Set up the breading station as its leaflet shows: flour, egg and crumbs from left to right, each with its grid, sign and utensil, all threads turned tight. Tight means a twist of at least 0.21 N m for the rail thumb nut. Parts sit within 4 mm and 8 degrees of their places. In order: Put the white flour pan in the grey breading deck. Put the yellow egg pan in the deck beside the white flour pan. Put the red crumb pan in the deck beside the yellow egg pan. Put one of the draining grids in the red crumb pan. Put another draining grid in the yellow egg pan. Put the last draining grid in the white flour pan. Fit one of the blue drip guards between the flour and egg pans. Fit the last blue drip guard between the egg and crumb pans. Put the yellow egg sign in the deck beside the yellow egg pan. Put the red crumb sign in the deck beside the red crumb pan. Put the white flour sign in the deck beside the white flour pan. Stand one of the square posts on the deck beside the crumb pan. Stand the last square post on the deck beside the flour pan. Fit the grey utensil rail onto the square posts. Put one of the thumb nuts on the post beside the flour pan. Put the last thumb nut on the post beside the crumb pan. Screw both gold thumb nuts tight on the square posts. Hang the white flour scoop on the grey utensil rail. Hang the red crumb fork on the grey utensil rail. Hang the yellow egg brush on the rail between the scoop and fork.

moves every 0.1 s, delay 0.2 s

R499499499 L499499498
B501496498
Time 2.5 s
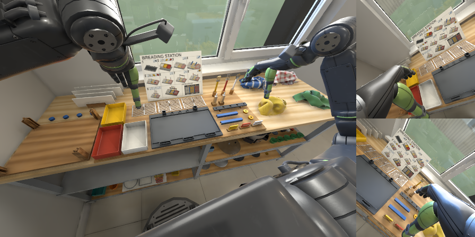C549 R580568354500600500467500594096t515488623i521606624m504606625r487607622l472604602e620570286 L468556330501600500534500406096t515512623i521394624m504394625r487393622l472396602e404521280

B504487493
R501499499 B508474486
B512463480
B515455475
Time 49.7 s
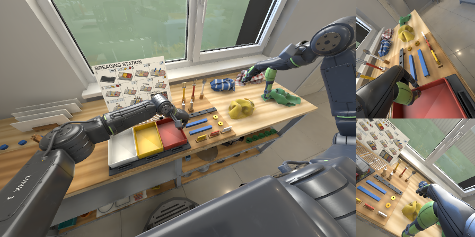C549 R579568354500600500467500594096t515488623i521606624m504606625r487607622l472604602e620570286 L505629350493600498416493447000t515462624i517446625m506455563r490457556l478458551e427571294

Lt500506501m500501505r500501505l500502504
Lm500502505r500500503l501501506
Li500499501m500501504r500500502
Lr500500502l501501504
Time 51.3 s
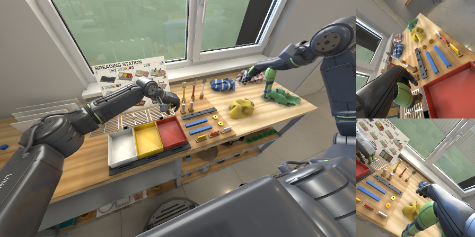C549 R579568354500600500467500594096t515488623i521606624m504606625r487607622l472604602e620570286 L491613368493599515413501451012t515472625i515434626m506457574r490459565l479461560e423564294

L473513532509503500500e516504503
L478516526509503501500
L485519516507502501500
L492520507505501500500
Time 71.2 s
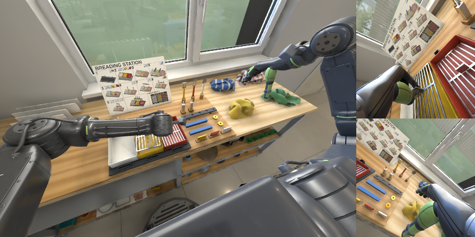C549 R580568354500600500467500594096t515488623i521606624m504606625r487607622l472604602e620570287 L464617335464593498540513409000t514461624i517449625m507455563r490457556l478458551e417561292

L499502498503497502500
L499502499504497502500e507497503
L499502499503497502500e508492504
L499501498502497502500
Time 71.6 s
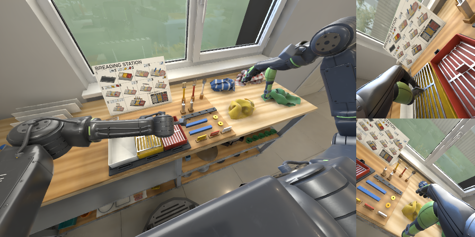C549 R580568354500600500467500594096t515488623i521606624m504606625r487607622l472604602e620570287 L464618335463593499542516411000t514461624i517449625m507455563r490457556l478458551e419562293

L499501498502498501500e505498502
L500503499e505497502
L500504499e503500501
L499504499
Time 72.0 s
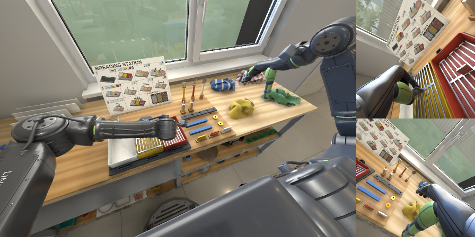C549 R579568354500600500467500594096t515488623i521606624m504606625r487607622l472604602e619570286 L463619335460592501545520413000t514461624i517449625m507455563r490457556l478458551e421560294

L499504499
L500504499
L500505499
L500505499t509464479
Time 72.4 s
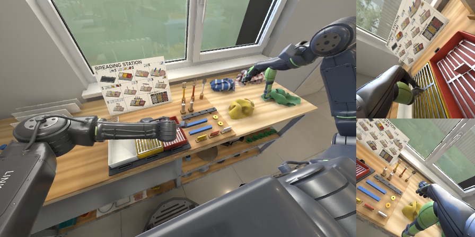C549 R579568354500600500467500594096t515488623i521606624m504606625r487607622l472604602e620570287 L463621335460592501545520413000t514461624i517449625m507455563r490457556l478458551e421561294

L499504499
L499504498
L499504498
L500504499
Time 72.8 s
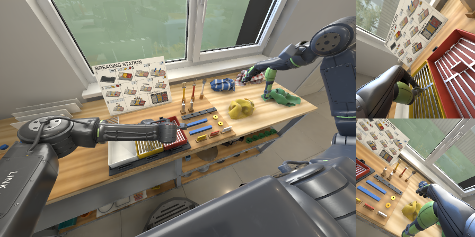C549 R579568354500600500467500594096t515488623i521606624m504606625r487607622l472604602e620570287 L463624335461592501545520413000t515460623i517449625m507455563r490457556l478458551e422562294

L500504499
L499504499
L499504499
L499505499
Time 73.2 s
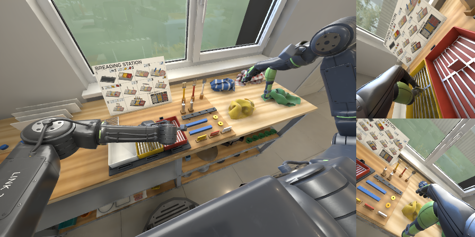C549 R579568354500600500467500594096t515488623i521606624m504606625r487607622l472604602e620570287 L463626335461592501545520413000t515460623i517449625m507455563r490457556l478458551e422564294

L500505499
L500504499
L500503498
hold
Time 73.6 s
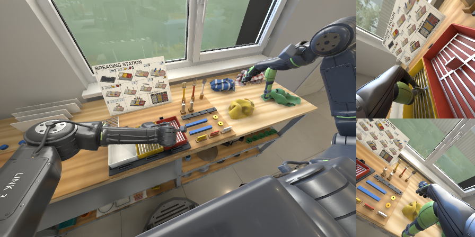C549 R579568354500600500467500594096t515488623i521606624m504606625r487607622l472604602e620570287 L463629335461592501545520413000t515460623i517449625m507455563r490457556l478458551e422565294

L499499499
hold
hold
hold
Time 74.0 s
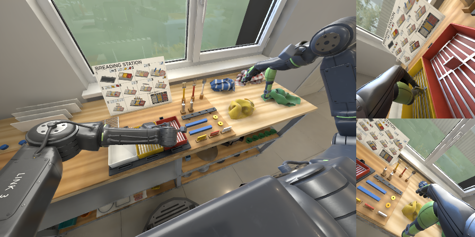C549 R579568354500600500467500594096t515488623i521606624m504606625r487607622l472604602e619570287 L463629335461592501545520413000t515460623i517449625m507455563r490457556l478458551e423566294

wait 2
Lt509466482i508534480
Lt504483493i503518492
Lt500501500i500499500
Lt500502500i499498500
Lt500504500i499496500
Lt500511500i498488499m500500502r500501502l501501502
Lt500512500i498487499m500500504r500501504l500501503
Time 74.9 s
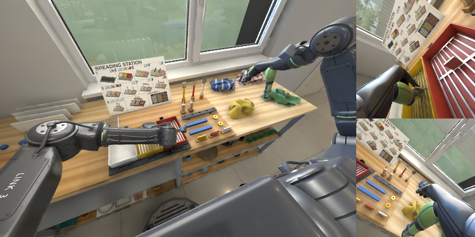C549 R579568354500600500467500594096t515488623i521606624m504606625r487607622l472604602e619570287 L463629335461592501545520413000t515463624i516446626m507455563r490457556l478458551e422566294

Lt500506501i499492500m500501505r501503505l501502506
Lm500501507r500501506l500500504
Ll501500502
Lt500499500m500499503r500499503l500500502
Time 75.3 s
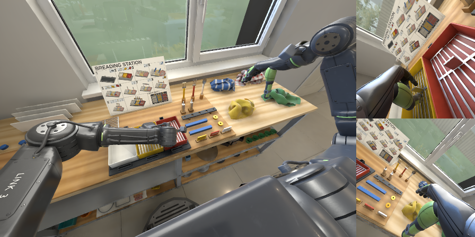C549 R579568354500600500467500594096t515488623i521606624m504606625r487607622l472604602e620570287 L463629335461592501545520413013t515473624i515434625m507456567r490460561l478460555e422566294

Lm500500502r500500502
Lr500500502l500500502
L499490498m499500502
L499476498500501500500m499500502r500500501l501500501
L491469502499508500500
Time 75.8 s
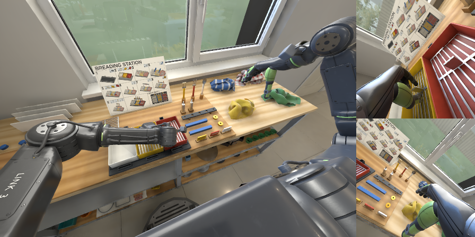C549 R579568354500600500467500594096t515488623i521606624m504606625r487607622l472604602e620570287 L463629335461592501545520413012t515472624i515434626m507456572r490460565l478460558e422566294

L479470506498517501500l501501501
L468476509498523501500e454471481
L460485511498526500500e447474472
L456492512498526500500e448479465
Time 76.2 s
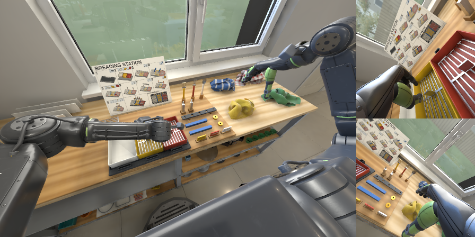C549 R579568354500600500467500594096t515488623i521606624m504606625r487607622l472604602e619570286 L459618337460592504534519408012t515472624i515434626m506456574r490460566l479461559e414558292

L455495513498526500500e451485460
L456497513498526500500e457489458
L456499514498526500500e464490459
L455500514498526500500e473490464
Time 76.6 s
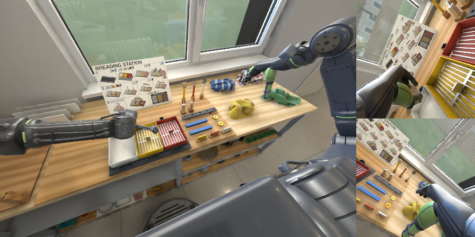C549 R580568354500600500467500594096t515488623i521606624m504606625r487607622l472604602e620570287 L442614343463592516496516401012t515472624i515434626m506456574r490460566l479461560e392549278

L454500514498526500500e480486469
L463500511499521499500
L478499507500513499500
L487499504500508500500
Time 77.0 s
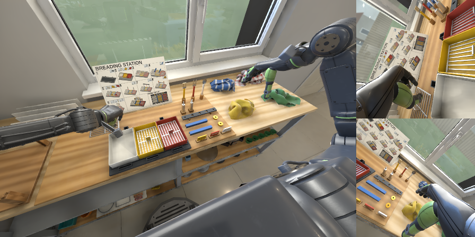C549 R580568354500600500467500594096t515488623i521606624m504606625r487607622l472604602e620571287 L423614350471592526458512410012t515472624i515434626m506456574r490460566l479461560e380543262

L489500502499506500500
L489501502499506500500
L489500503499507500500
L490501501499507499500
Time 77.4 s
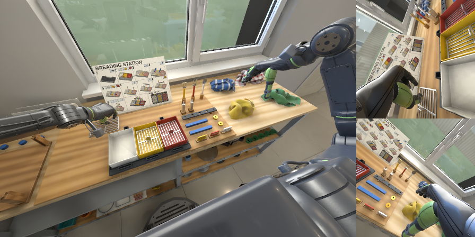C549 R580568354500600500467500594096t515488623i521606624m504606625r487607622l472604602e620570287 L415614353475593529445511417012t515472624i515434626m506456574r490460566l479461560e379539260

L490500501499507499500
L488500504500507500500
L485500506500508501500
L483503503499509500500
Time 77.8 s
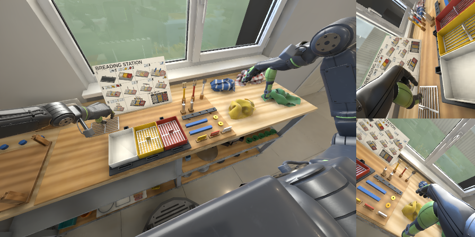C549 R580568354500600500467500594096t515488623i521606624m504606625r487607622l472604602e620570287 L411615354479593530436510424012t515472624i515434626m506456574r490460566l479461560e382532262

L482502503499510500500
L483502504500511500500
L483503504500512500500
L478509506499514500500
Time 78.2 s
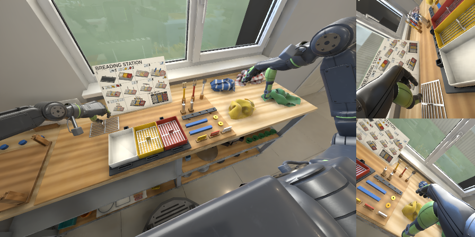C549 R580568354500600500467500594096t515488623i521606624m504606625r487607622l472604602e620570287 L404616357482593531428509432012t515472624i515434626m506456574r490460566l479461560e378545259

L475514508499517500500
L482518505500516500500
L491516502500512500500
L496508500500506501500
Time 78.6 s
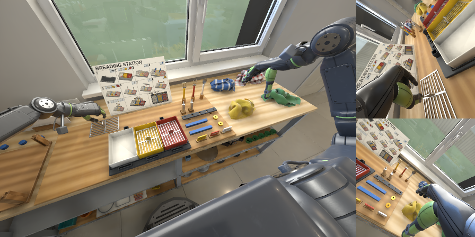C549 R580568354500600500467500594096t515488623i521606624m504606625r487607622l472604602e620571287 L395620361489594533415508448012t515472624i515434626m506456574r490460566l479461560e379558262

hold
hold
L499499498500500500500
hold
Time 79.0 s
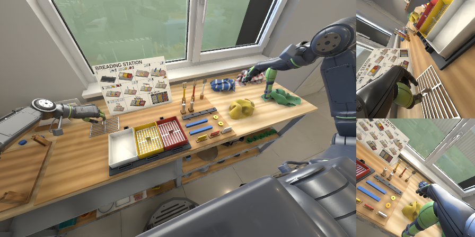C549 R580568354500600500467500594096t515488623i521606624m504606625r487607622l472604602e620571286 L393625361492594533410508458012t515472624i515434626m506456574r490460566l479461560e383563266

hold
hold
L500499499
hold
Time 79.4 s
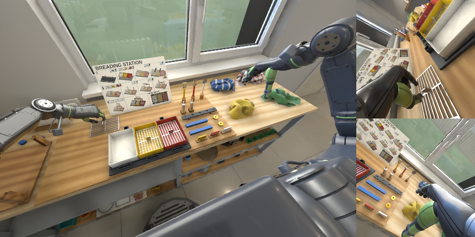C549 R580568354500600500467500594096t515488623i521606624m504606625r487607622l472604602e620571287 L393625361492594533410508458012t515472624i515434626m506456574r490460566l479461560e383563266

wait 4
L500506499501500500500
L499512500
L499515499
L500513499
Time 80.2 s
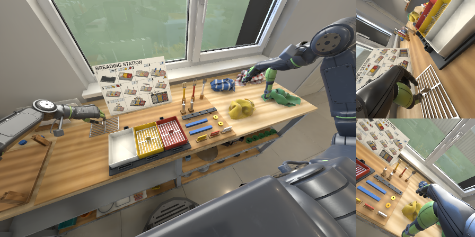C549 R580568354500600500467500594096t515488623i521606624m504606625r487607622l472604602e620571287 L393627361492594534410508458012t515472624i515434626m506456574r490460566l479461560e383564266

L500511499
L500508499
L499505499
L500503499
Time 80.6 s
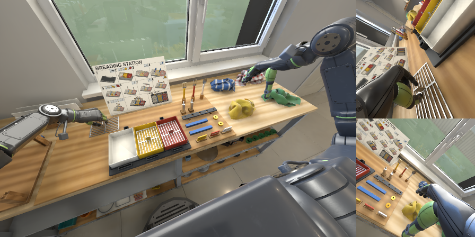C549 R580568354500600500467500594096t515488623i521606624m504606625r487607622l472604602e620571287 L393632361492594534410508458012t515472624i515434626m506456574r490460566l479461560e385567267

hold
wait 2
Lt500495500i500506500
hold
Lt500495500i500506500
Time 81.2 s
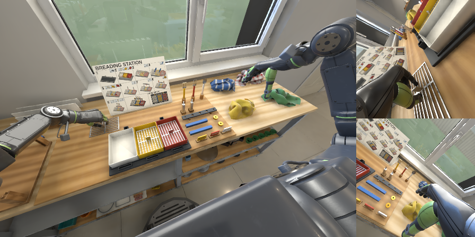C549 R580568354500600500467500594096t515488623i521606624m504606625r487607622l472604602e620571287 L393634361492594534410508458012t515472624i515434626m506456574r490460566l479461560e385569267

Lt500495500i500506500
Lt500495500i501506500
Lt500495500i501507500
Lt500495500i501506499
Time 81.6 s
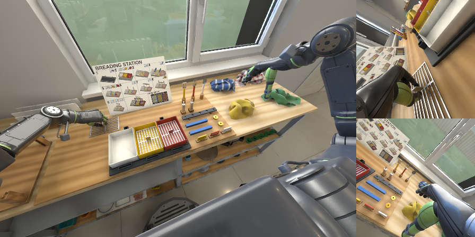C549 R580568354500600500467500594096t515488623i521606624m504606625r487607622l472604602e620571287 L393634361492594534410508458002t515466625i516442626m506456574r490460566l479461560e385569267

Lt500495500i500501499
L499494498500499500500t501493497i502509497e498494499
L500485498501497500500t502479491i504523490m501500497r500500497l500500498e493488495
L502477498501491500500t504467482i507536480e487482488
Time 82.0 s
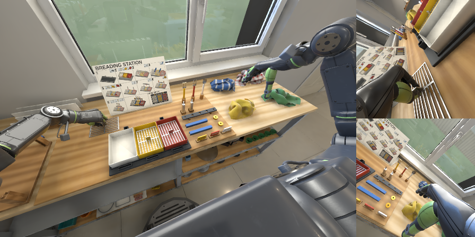C549 R580568354500600500467500594096t515488623i521606624m504606625r487607622l472604602e620571287 L393634361492594534410508458000t515462625i516446626m506456574r490460566l479461560e385569267

L505472495500484500500t505463479i507537476m500500497r500500497l501500497e483475482
L509472491500480500500i507537477m500500497r500500497e484467482
L514475488501480500500t507464480i508537477m500500497r500500497l501499497
L516481487501481499500m500500497r500500497
